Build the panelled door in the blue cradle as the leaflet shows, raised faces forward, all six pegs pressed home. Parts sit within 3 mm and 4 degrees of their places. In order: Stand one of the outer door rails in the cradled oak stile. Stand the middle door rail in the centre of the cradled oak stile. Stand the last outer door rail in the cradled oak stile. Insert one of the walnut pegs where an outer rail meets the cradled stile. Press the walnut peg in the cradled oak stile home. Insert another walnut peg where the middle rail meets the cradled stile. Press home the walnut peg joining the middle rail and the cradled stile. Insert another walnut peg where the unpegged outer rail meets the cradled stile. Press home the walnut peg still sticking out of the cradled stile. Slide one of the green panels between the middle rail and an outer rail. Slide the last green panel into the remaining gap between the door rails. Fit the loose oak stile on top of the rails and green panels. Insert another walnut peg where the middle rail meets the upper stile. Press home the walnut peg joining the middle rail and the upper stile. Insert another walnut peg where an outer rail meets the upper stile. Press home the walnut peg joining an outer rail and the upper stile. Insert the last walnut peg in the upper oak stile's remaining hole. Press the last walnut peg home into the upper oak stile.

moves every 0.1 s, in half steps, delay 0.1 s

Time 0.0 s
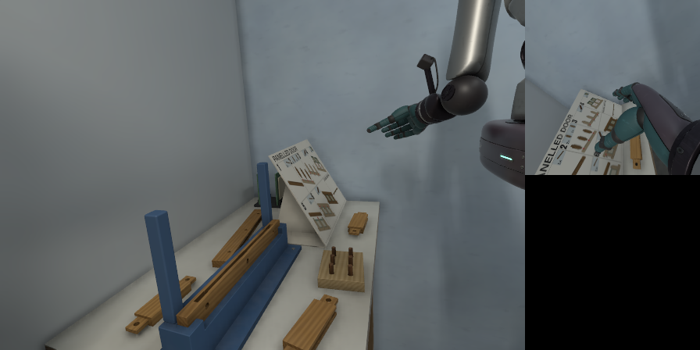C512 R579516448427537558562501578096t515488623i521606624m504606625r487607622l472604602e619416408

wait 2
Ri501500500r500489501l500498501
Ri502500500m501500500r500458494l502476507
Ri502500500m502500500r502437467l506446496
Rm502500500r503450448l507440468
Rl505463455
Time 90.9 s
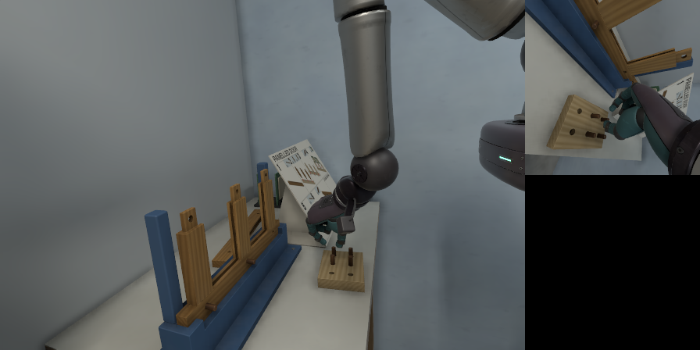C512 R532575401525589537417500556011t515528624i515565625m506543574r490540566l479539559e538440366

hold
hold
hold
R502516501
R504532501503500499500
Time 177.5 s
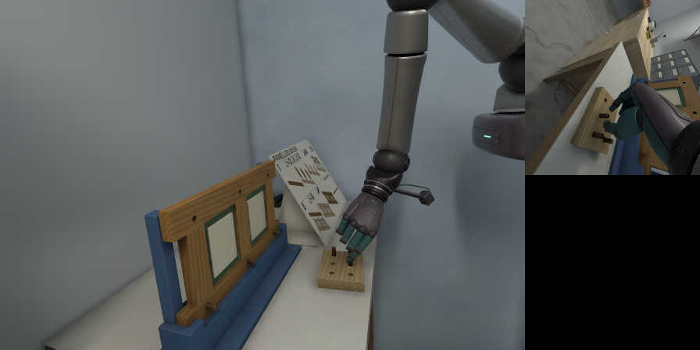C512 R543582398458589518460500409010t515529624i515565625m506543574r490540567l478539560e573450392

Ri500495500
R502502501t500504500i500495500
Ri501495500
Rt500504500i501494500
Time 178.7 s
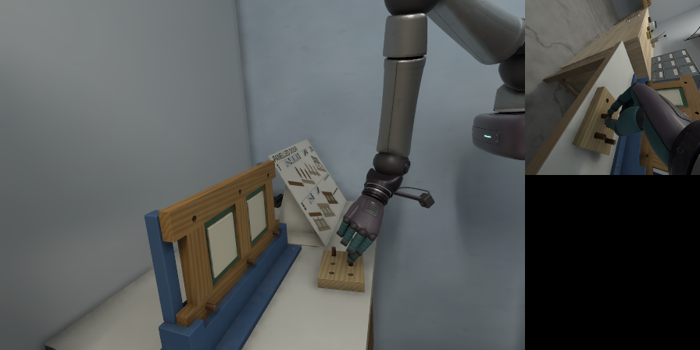C512 R543583398458589518460500409000t515536624i516556626m506544570r490540562l479539556e572451392

hold
Rm500500497r500501498l500501498
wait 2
Rm500501499r500501499l500501499
R502500501
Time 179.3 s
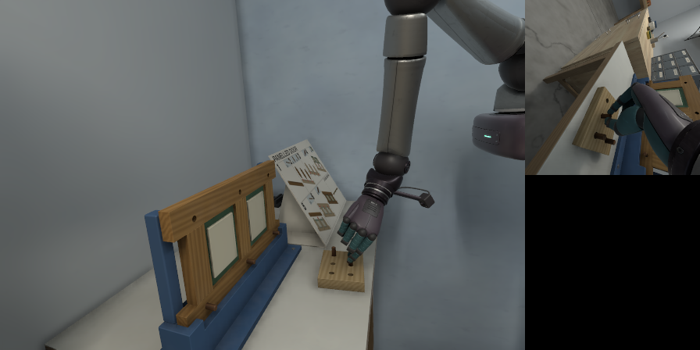C512 R543583398458589518460500409000t515536624i516556626m506544565r490541558l478540553e572451392

hold
hold
R502486501
R502470501499498502500e513476494
R495454502502494511500
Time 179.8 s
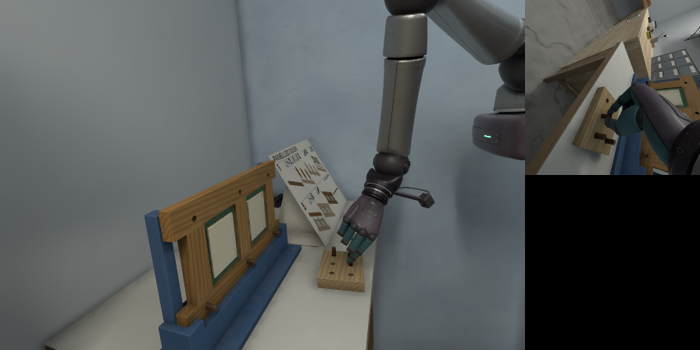C512 R542582398458589518460500409000t515536624i516556626m506545565r490541558l478541552e573450392

R486448503505490521500
R474448505509486533500
R466452504512482541500
R461454502515480546500
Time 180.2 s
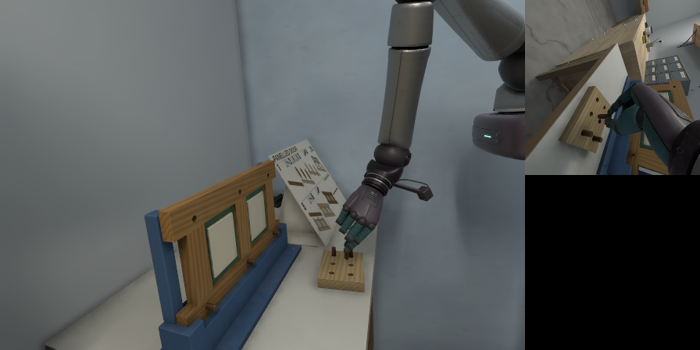C512 R540575398447583518465498406000t515536624i516556626m506545565r490541558l478541552e575447389

R460456500516482547500
R458458497518484548500
R457458494518484548500
R456460492520486548500
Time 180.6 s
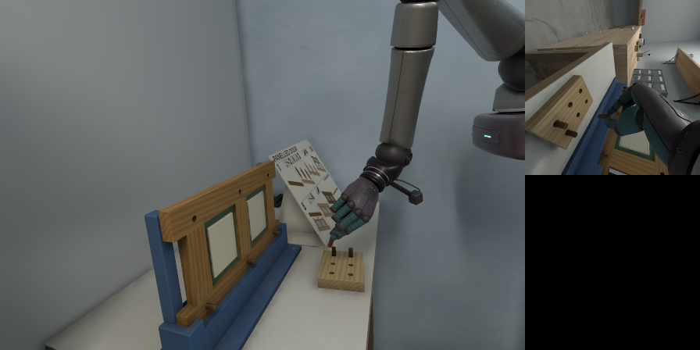C512 R532567398427565519475499403000t515536624i516556626m506545565r490541558l478541552e575449386

R454460487521488546500
R455462483523490547500
R454462480523492547500
R453462478525492548500
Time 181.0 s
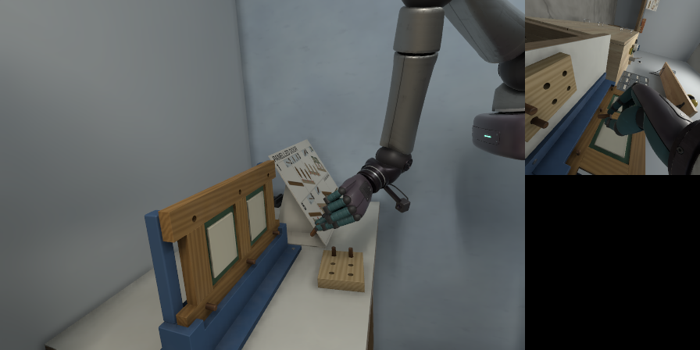C512 R524560396412543519481505402000t515536624i516556626m506545565r490541558l478541552e575452381

R451462477525494548500
R452460475525496546500
R450460473525498546500t502508498r499501499
R451460471528498545500
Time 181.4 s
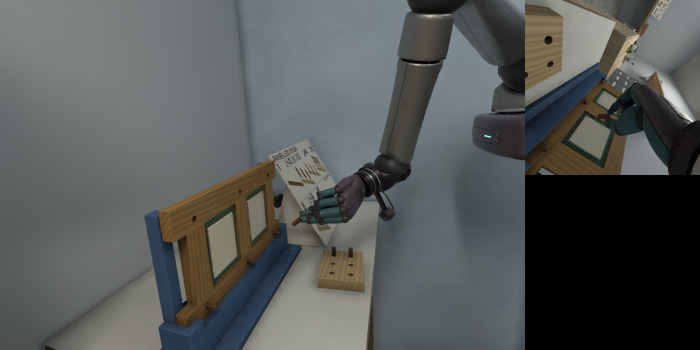C512 R516554393404520520482512402000t515536624i516556626m506545565r490541558l478541552e576456377

R449460470528500545500
R449460470528500545500
R449460470528502545500
R449462470530502546500
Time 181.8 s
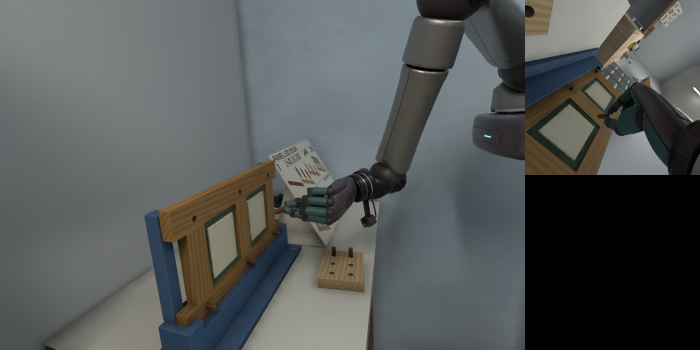C512 R507546387403490521478523405000t515536625i516556626m506545565r490542557l478541552e577462370

R449462472529502543500
R445466481526502538500
R446470490521502529500
R460480498514502520500
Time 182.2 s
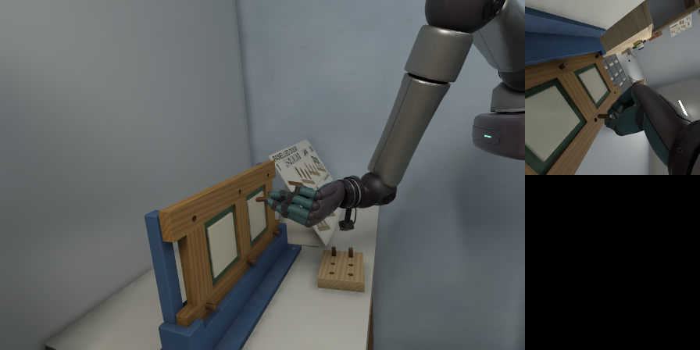C512 R498540383408466518470532410000t515536625i516556626m506545565r490542557l478541552e578467367

hold
R493494502
hold
hold
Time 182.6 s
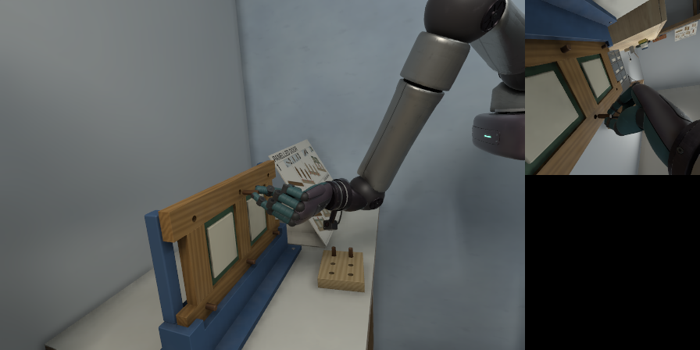C512 R494538383410459517467534412000t515536625i516556626m506545565r490542557l478541552e577469367

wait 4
R504498501500502500500
R502498501500506500500
R499498502
R497498503
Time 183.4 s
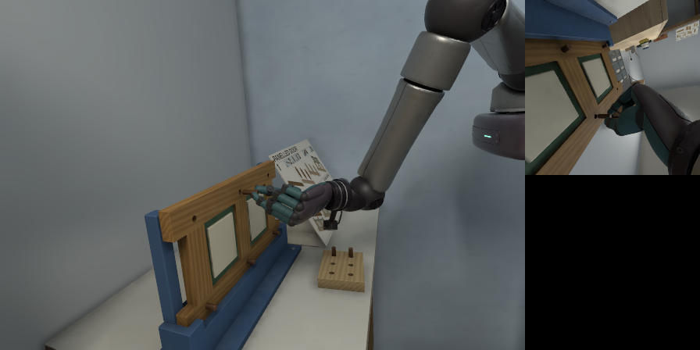C512 R494538383411459518466534412000t515536625i516556626m506545565r490542557l478541552e578469367

R493498506
R493498506
R492498505
R493498506
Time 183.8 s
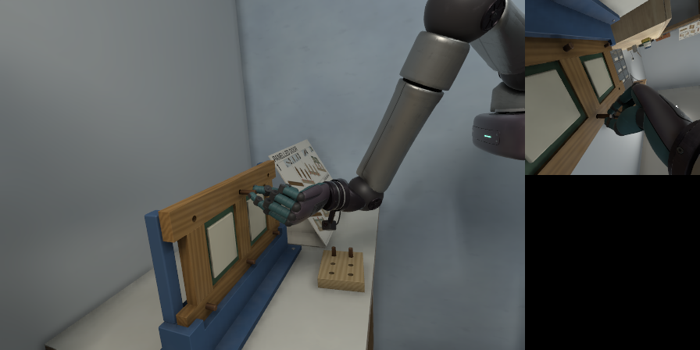C512 R493538384411459519465534413000t515536625i516556626m506545565r490542557l478541552e577468367

R496498505
R499498504
hold
hold
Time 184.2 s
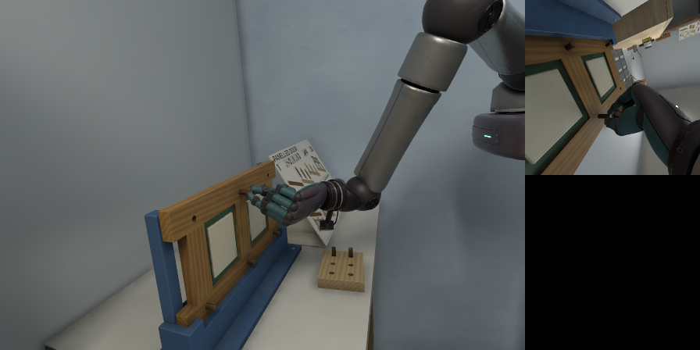C512 R492538384411459519465534413000t515536625i516556626m506545565r490542557l478541552e577469367

hold
R497498503
R491498507
R486498510498500499500
R486498510t502506498i501494498
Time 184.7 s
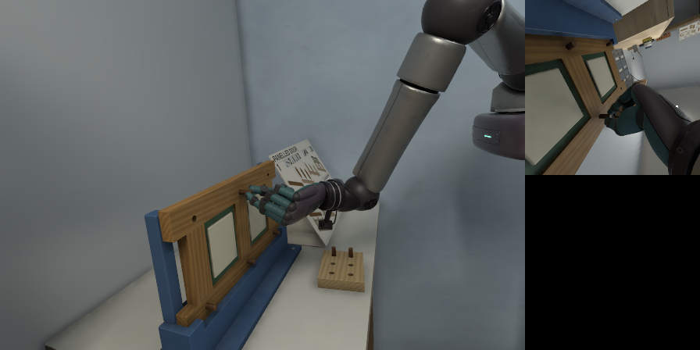C512 R490538385411459520465534413000t515535625i516556626m506545565r490542557l478541552e577469368

Rt500502499i500498499
R497496503t500499500i500501500
Rt500497500i500503500
Rt500495500i499505500
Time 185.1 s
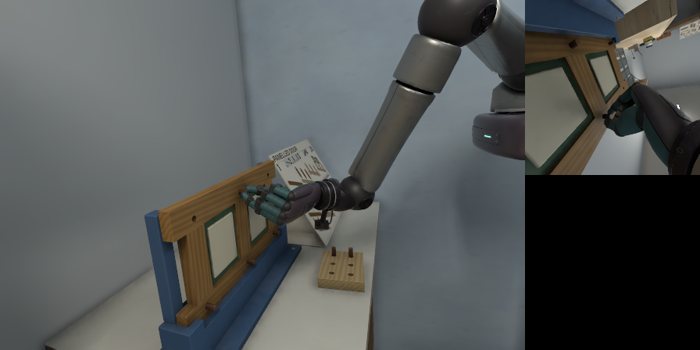C512 R489538385411460520465533412002t515534625i516557626m506545565r490542557l478541552e576469369

R502498501i499506500m500499503r500499504l500499503
Rt500499500i499504500m500499505
Rt500501500m500501504
R506498500t500499500i500503500m500501504r500500502l500500502
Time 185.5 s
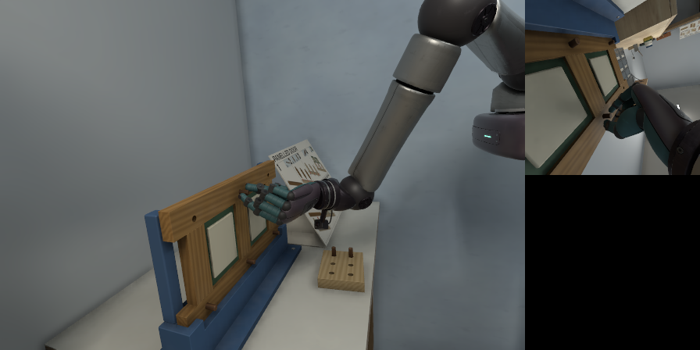C512 R489538385411460520465533412007t515531624i515563626m506544569r490541561l478540555e576469369

R520496499t500498500m500500502r500500502
R533494498m500500502l501500502
R540492509m500500502r500500502
R535488522t500499500r500500502l501500502
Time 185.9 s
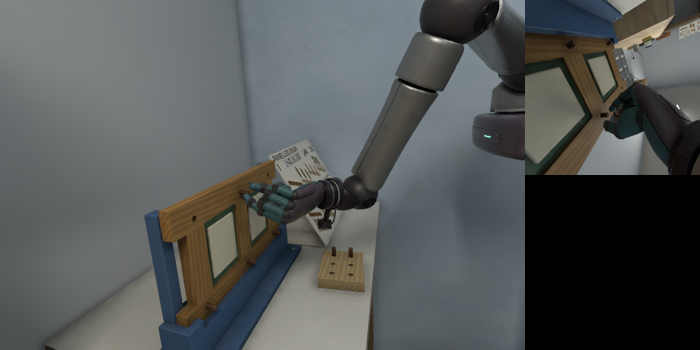C512 R491538385411460520466533412010t515529624i515565626m506545572r490541563l478540557e577469368

R520490525r500500502
R503492520m500499501r500500502
R490496515l500499501
R481498512m500499501r500499501
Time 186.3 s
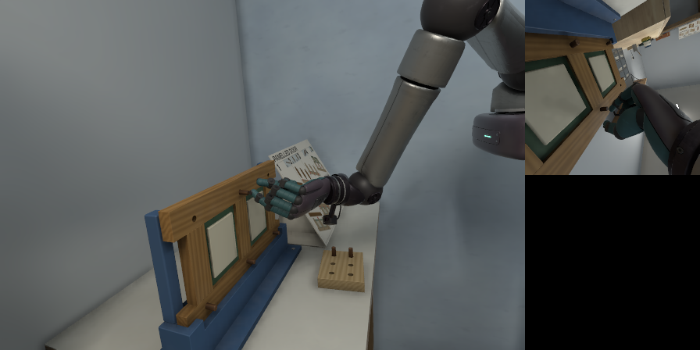C512 R494536388411460520466533412011t515528624i515565626m506544574r490541565l478540559e577467369

R475498514
R473498515i500501500
R474498518i500502500
R477498517
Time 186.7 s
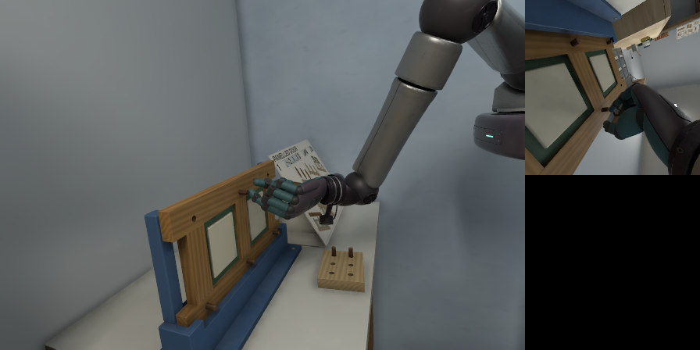C512 R493536388410460518467533412009t515528624i515563625m506543574r490540566l478539559e576468369

R491498512i499504501
R504498506i499505501
R517498500
R528498494i500504501
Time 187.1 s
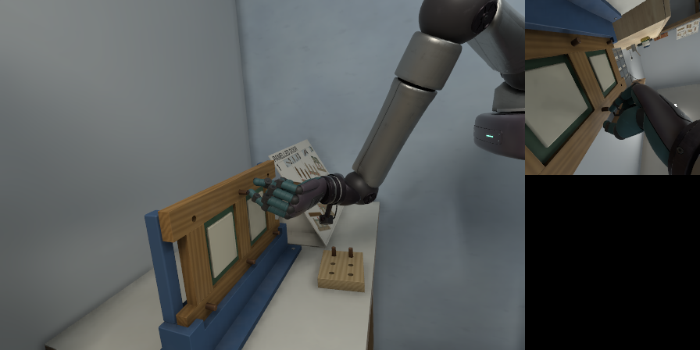C512 R493536389411460519466533412011t515528624i515566625m506543574r490540566l478539559e576468369

R527498491
Ri500499500
hold
Ri500498500
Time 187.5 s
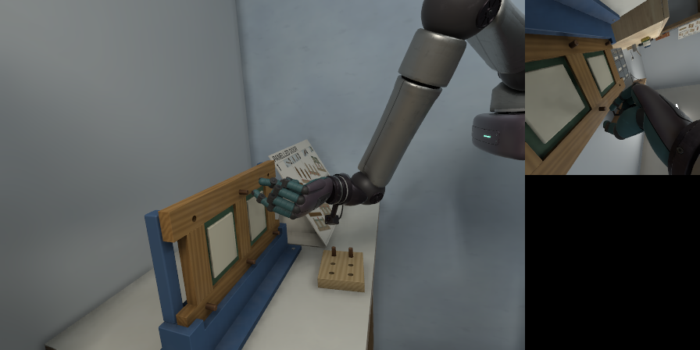C512 R496536388411460520465533412012t515528624i515567626m506543574r490540566l478539559e577467368

hold
hold
R522504500495504490500
R540510496491506477500
R553516496487508465500
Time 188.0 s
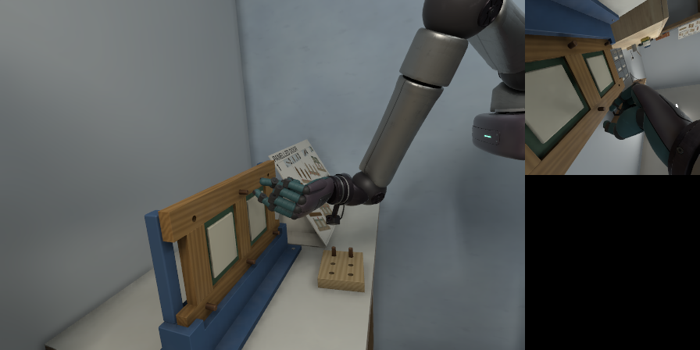C512 R496537387410460520465533412011t515528624i515566626m506543574r490540566l478539559e577467368

R556520500484508458500
R554522505484508453500
R553524512482510452500
R554526514482508451500
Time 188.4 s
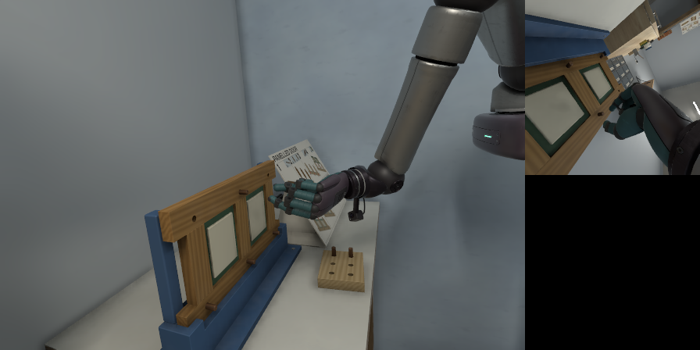C512 R505541387405484527469533411011t515528624i515566626m506543574r490540566l478539559e582454368

R554528516482508452500
R555528519480506452500
R554528521480506452500
R555528523481506450500
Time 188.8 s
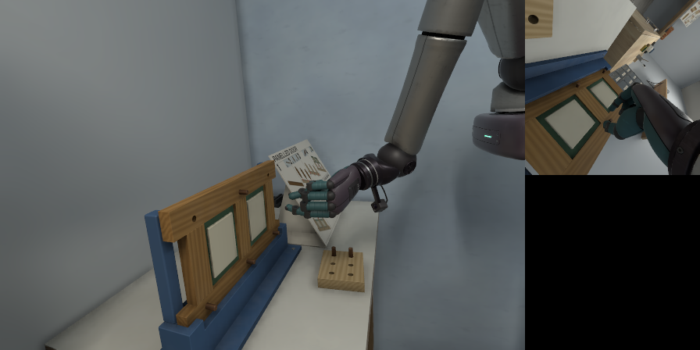C512 R513547390406512531474532409011t515528624i515566626m506543574r490540566l478539559e584445373

R557528524480504452500
R558528526480502452500
R560528529478502451500
R560530533477500453500
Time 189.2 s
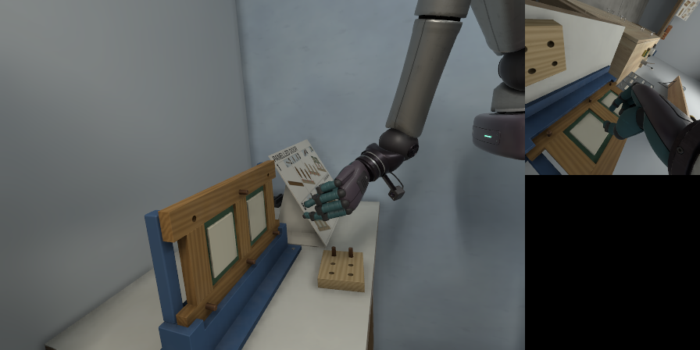C512 R522553393413540530480527406011t515528624i515566626m506543574r490540566l478539559e585437381

R561532536477500453500
R565534537475498454500
R566534540475498454500
R567534543473498453500
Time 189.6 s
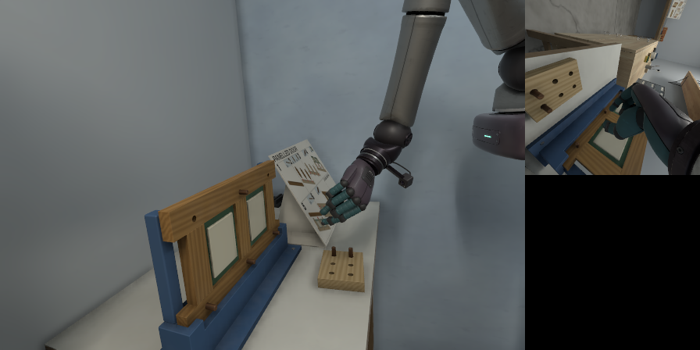C512 R532559398426563523486519403011t515528624i515566626m506543574r490540566l478539559e583433393

R567536543472496455500e477508577
R563536543470496454500
R557540541471494457500
R537554531478496468500
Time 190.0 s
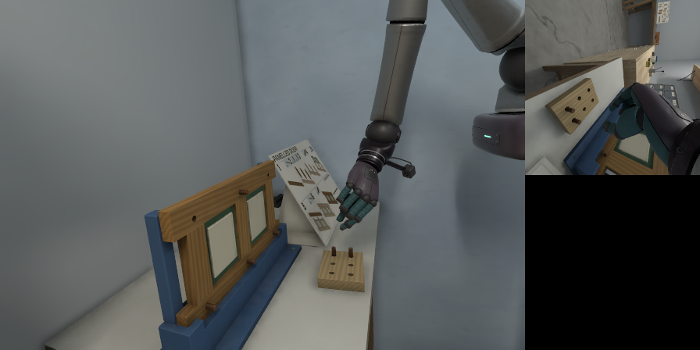C512 R541564403441580513491509401011t515528624i515566626m506543574r490540566l478539559e580434403

R517568522484496479500
R505558510
hold
R502512501
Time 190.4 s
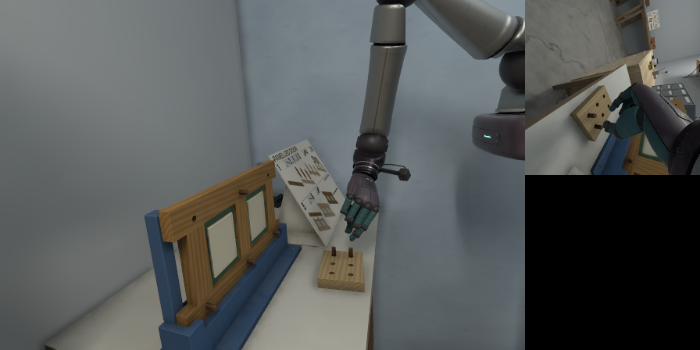C512 R546574407454589503493500400011t515528624i515566626m506543574r490540566l478539559e574442410

R503502499500500500500
R502500501
hold
hold
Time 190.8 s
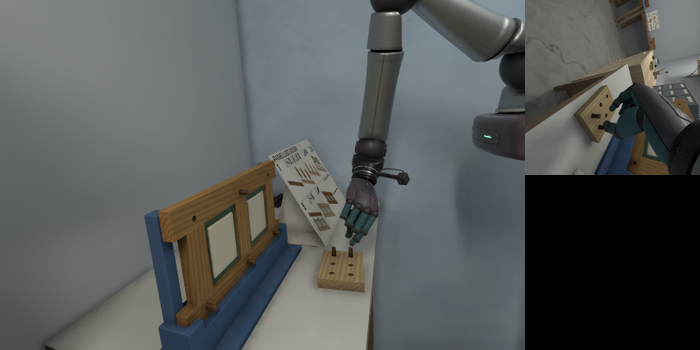C512 R546576407454589502494499400011t515528624i515566626m506543574r490540566l478539559e573444411

hold
R503514503
R502528505500502500500
R502538505
R503538503
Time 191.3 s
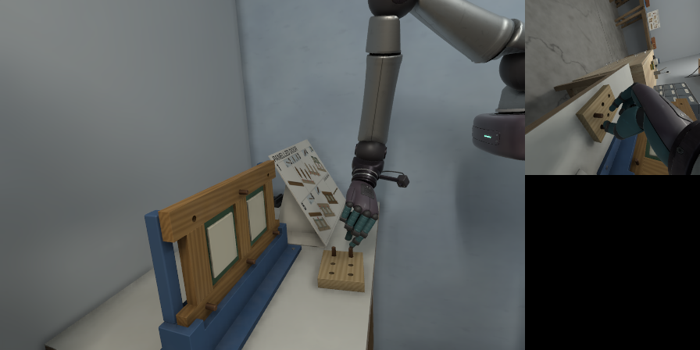C512 R546578408454589503493499400011t515528624i515566626m506543574r490540566l478539559e572446411

R504526501
Rt500505500i500494500
R502504501
R502502501t500505500i500494500
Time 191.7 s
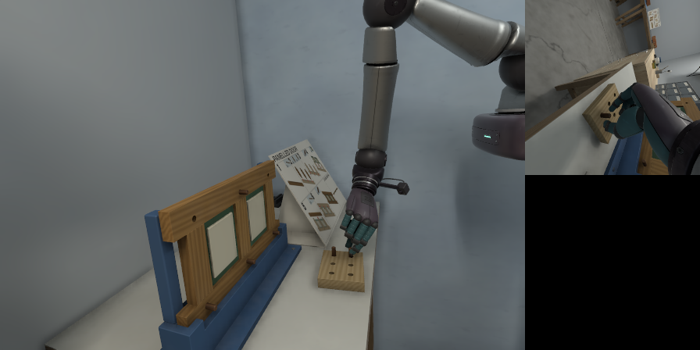C512 R546583408454589503493499400007t515530625i515563626m506543574r490540566l478539559e570450412

Rt500505500i501494500
Rt500505500i501494500
Rt500505500i501493500
Rt501503499i501495499
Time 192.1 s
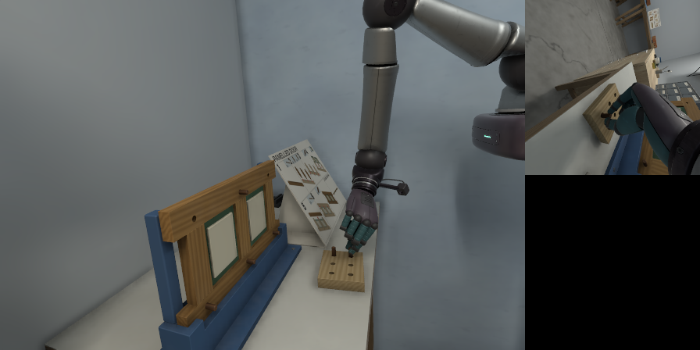C512 R546583408454589503493499400000t515535625i516557626m506543574r490540566l478539559e570451412

Rt501507497i501492496m500500497r500500498l501501498
Rr500500497
Rt501511497i501491497m500500497l501501497
Rt501510498m500500497r500500497
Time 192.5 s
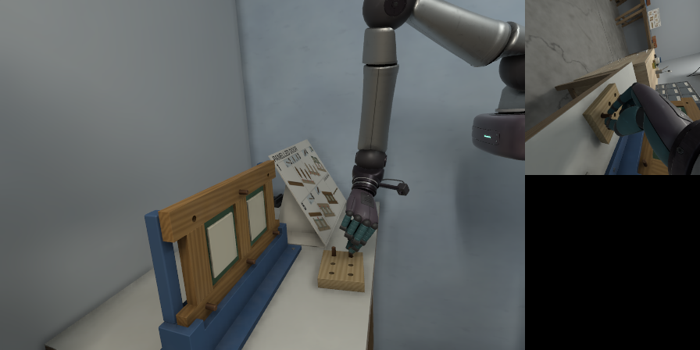C512 R546583408454589503493499400000t515535624i516556625m506543571r490540564l479540557e570451412

Rm500500497r500500497l500500498
Ri502490497m500500497l500500498
Rm500500497r500500497l500500498
hold
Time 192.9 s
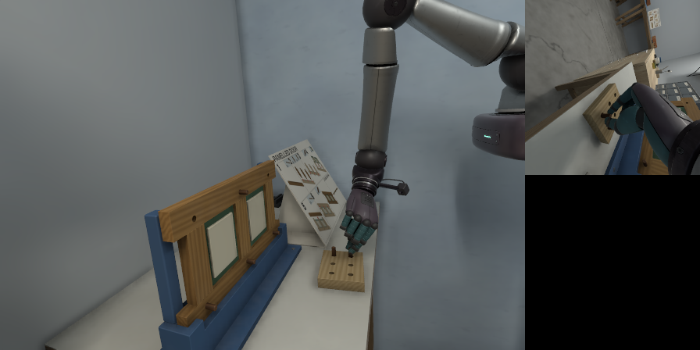C512 R546583408454589503493499400000t514536625i516556626m507543568r490540561l478540555e570451412

Rt502509497m500501497r500501498l500501498
hold
R502498501
R502484501r500501499
